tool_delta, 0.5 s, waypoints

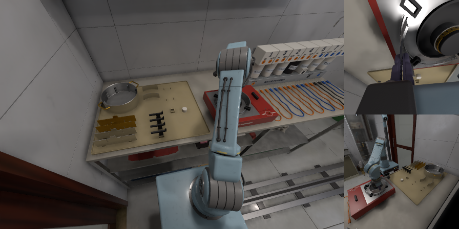R 352 516 670, 0 100 0, 20 0 -98, 3. Base. Head -12 51. Camera 648, 0 77 64, 100 0 0

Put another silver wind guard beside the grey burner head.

R502501507500499500497 B500499500
